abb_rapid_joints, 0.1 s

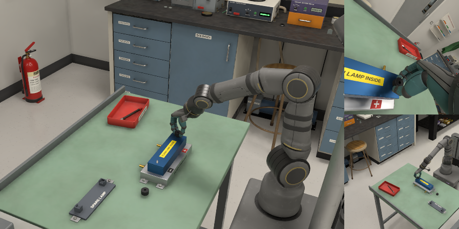R joints -35 -4 -44 124 -31 28 43, 455 -94 83, -1 1 -100, 87 -49 -2, 17, tips 13 24 104, 18 55 106, 3 53 105. Torso joints 467. Base. Camera 43 1015 842, 32 -80 -50, -92 -40 5
MoveAbsJ [-34.6,-4.5,-43.8,123.8,-31.2,28.2,42.6], vmax, fine, tool0;
g_MoveTo 16.9;
Set_thumb [13.1,24.4,104.4];
Set_index [17.8,55.0,105.8];
Set_middle [3.2,52.8,105.1];
Set_torso [467.0];
Set_base [0.0,0.0,0.0];

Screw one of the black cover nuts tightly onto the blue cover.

MoveAbsJ [-33.3,5.2,-35.8,115.6,-39.8,49.2,86.3], vmax, fine, tool0;
g_MoveTo 1.9;
Set_thumb [14.6,42.4,98.4];
Set_index [16.9,42.6,101.4];
Set_middle [3.7,45.9,102.3];
Set_base [-0.1,-0.2,0.0];
